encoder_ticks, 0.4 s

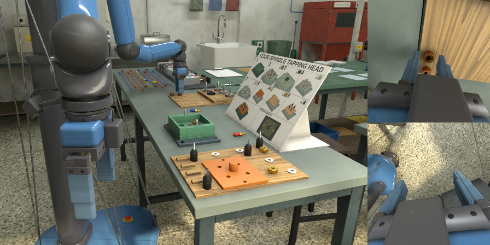R joints 70 27 79 0 -106 -70, 258 -698 156, 0 0 -100, 0 -100 0, 94. L joints 49 1 93 0 -94 -29, 321 490 37, 0 0 -100, 35 -94 0, 36. Torso joints 770. Base. Camera 412 -1112 415, -4 94 -33, 100 4 0
2842,2357,2944,2048,843,1254,94,2604,2062,3111,2050,973,1722,36,770,0,0,2048

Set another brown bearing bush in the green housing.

2842,2357,2944,2048,843,1254,94,2603,2063,3093,2050,991,1722,0,770,0,0,2048
